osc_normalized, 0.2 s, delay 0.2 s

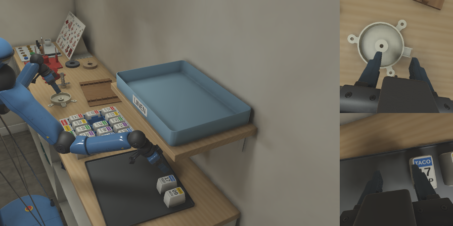R 641 -541 101, 56 -5 -83, -9 -100 0, 58. L 398 349 112, 39 0 -92, 0 -100 0, 55. Base. Camera 21 -1544 1141, 45 71 -54, 86 -51 6

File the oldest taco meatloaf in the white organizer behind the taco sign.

[0.003, -0.099, -0.005, -0.009, 0.001, -0.010, -0.24, 0.000, 0.000, 0.000, 0.000, 0.000, 0.000, -0.17, 0.000, 0.000, 0.000]
